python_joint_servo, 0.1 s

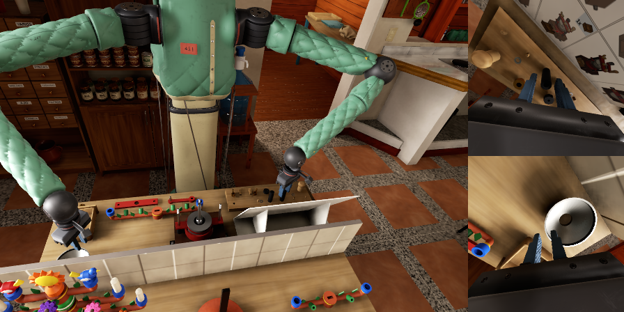R joints 82 66 -122 104 -105 53 -15, 635 -472 87, 0 0 -100, 86 -50 0, 20. L joints 76 65 -122 123 56 -58 -80, 496 344 79, 0 1 -100, 50 -87 0, 36. Torso joints 888. Base. Camera 1236 -126 975, -73 21 -65, 21 97 9
right.servo_j([1.436, 1.144, -2.126, 1.815, -1.839, 0.931, -0.265])
right.gripper.move(0.020)
left.servo_j([1.321, 1.131, -2.125, 2.142, 0.974, -1.012, -1.401])
left.gripper.move(0.036)
torso.move(0.888)
base.move(0.000, 0.000, 0.000)

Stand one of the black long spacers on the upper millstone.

left.servo_j([1.315, 1.129, -2.126, 2.139, 0.967, -1.007, -1.397])
